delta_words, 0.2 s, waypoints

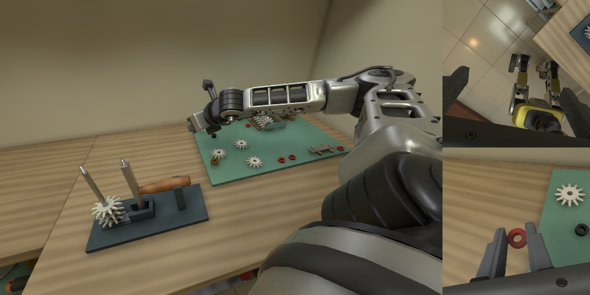R -88 296 517, -54 62 57, 73 0 69, 23. L -396 -30 -27, 0 100 0, 70 0 72, 110. Base. Head -46 37. Camera 1271, 0 60 80, 100 0 0

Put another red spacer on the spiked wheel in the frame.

R left 24 up 41 near 44 cw 3 close 5 L right 0 B499500500
